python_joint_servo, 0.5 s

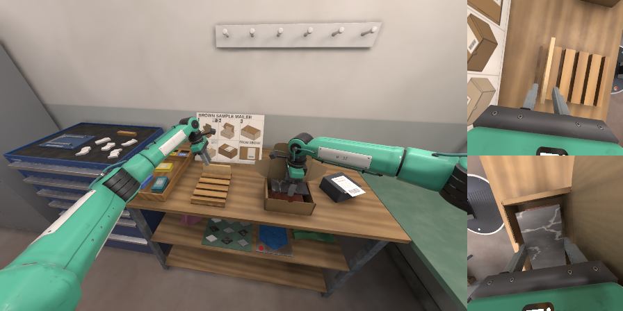R joints 97 30 -105 85 -83 79 -37, 659 -150 101, 0 1 -100, 100 1 0, 75. L joints 72 27 -55 54 79 -94 112, 777 248 107, 0 -34 -94, -100 -1 0, 30. Torso joints 633. Base. Camera 144 14 592, 82 13 -56, 15 -99 0
right.servo_j([1.687, 0.527, -1.826, 1.491, -1.452, 1.377, -0.644])
right.gripper.move(0.075)
left.servo_j([1.264, 0.473, -0.954, 0.935, 1.387, -1.644, 1.950])
left.gripper.move(0.030)
torso.move(0.633)
base.move(0.000, 0.000, 0.000)

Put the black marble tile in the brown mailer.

right.servo_j([1.605, 0.513, -1.854, 1.469, -1.511, 1.303, -0.640])
right.gripper.move(0.065)
left.servo_j([1.221, 0.469, -0.983, 0.912, 1.388, -1.578, 1.921])
torso.move(0.635)
